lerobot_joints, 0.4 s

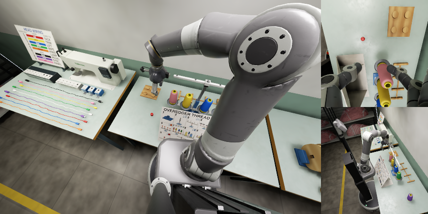R joints 17 16 52 112 -36 68 40, 478 216 1020, 4 -2 -100, 96 -27 4, 60, tips 0 -43 175, 30 125 157, 0 41 178, -30 124 157. Torso joints 715. Base. Camera 8 163 1568, 51 4 -86, 9 -100 0
{"j1.pos": 17.0, "j2.pos": 15.8, "j3.pos": 51.9, "j4.pos": 111.9, "j5.pos": -35.8, "j6.pos": 68.1, "j7.pos": 39.6, "grip.pos": 40, "thumb_x.pos": 0.0, "thumb_y.pos": -42.9, "thumb_z.pos": 175.4, "index_x.pos": 30.3, "index_y.pos": 124.7, "index_z.pos": 157.1, "middle_x.pos": 0.0, "middle_y.pos": 40.7, "middle_z.pos": 177.6, "ring_x.pos": -30.3, "ring_y.pos": 124.5, "ring_z.pos": 156.7, "t1.pos": 714.9, "forward.pos": 0.0, "left.pos": 0.0, "turn_left.pos": 0.0}

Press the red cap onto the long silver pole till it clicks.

{"j1.pos": 6.3, "j2.pos": 25.3, "j3.pos": 47.5, "j4.pos": 118.8, "j5.pos": -43.6, "j6.pos": 53.2, "j7.pos": 61.5, "grip.pos": 40, "thumb_x.pos": 0.0, "thumb_y.pos": -43.1, "thumb_z.pos": 175.3, "index_x.pos": 30.3, "index_y.pos": 125.1, "index_z.pos": 156.8, "middle_x.pos": 0.0, "middle_y.pos": 40.0, "middle_z.pos": 177.5, "ring_x.pos": -30.3, "ring_y.pos": 123.9, "ring_z.pos": 157.4, "t1.pos": 713.9, "forward.pos": 0.1, "left.pos": 0.0, "turn_left.pos": 0.0}
